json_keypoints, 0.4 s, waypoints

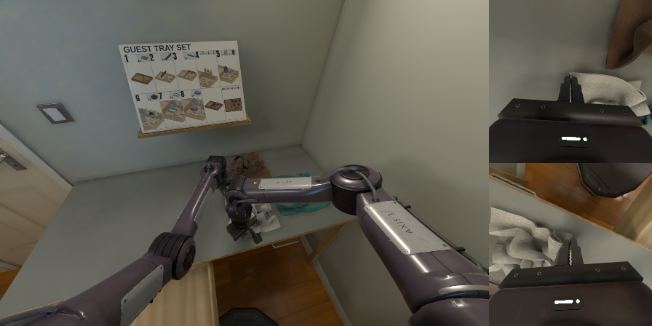R 430 4 841, 5 -5 -100, -67 74 -8, 4. L 637 101 840, 3 -7 -100, 26 -96 7, 3. Base. Head 0 43. Camera 141 -1 1514, 73 0 -69, 0 -100 0
{"right": {"points": [423.8, 10.4, 960.5, 438.2, -4.6, 841.7, 422.4, 12.8, 839.9]}, "left": {"points": [634.1, 109.7, 959.7, 640.3, 90.6, 840.9, 634.4, 112.3, 839.2]}, "base": [0.0, 0.0, 0.000], "head": [0.001, 0.750]}

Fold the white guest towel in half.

{"right": {"points": [417.4, 19.5, 1007.0, 432.1, 4.6, 888.5, 418.7, 19.3, 886.6]}, "left": {"points": [624.8, 118.5, 1004.4, 631.1, 97.7, 886.0, 625.4, 116.7, 884.0]}, "base": [0.1, 0.0, 0.000]}
